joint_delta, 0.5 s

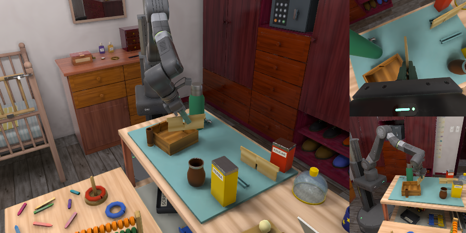R joints -2 47 61 31 75 -99, 654 78 932, -2 49 -87, 100 4 -1, 5. Torso joints 405. Camera 1601 -97 1468, -87 11 -47, 15 99 -4

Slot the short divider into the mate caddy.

R538487566461594225496
